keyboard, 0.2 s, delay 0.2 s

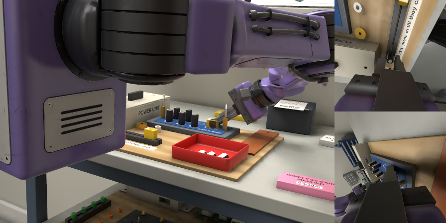R 147 250 979, -67 62 40, 54 78 -32, 0. L -139 240 927, 0 100 1, -51 1 -86, 26. Base. Camera 288, 1 23 97, 100 -5 0

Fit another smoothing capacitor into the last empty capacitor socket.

L> d1 r3 x26
